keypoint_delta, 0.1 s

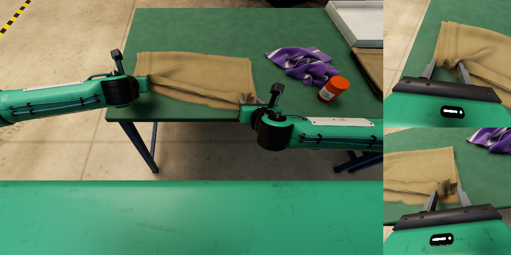R 200 491 379, 1 53 85, 100 0 -1, 50. L -194 492 482, 0 62 79, 100 -1 0, 55. Base. Head 0 60. Camera 1304, 0 87 49, 100 0 0

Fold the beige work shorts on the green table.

R504497491500501498500501498 L494498491500500500500500500 B500500500
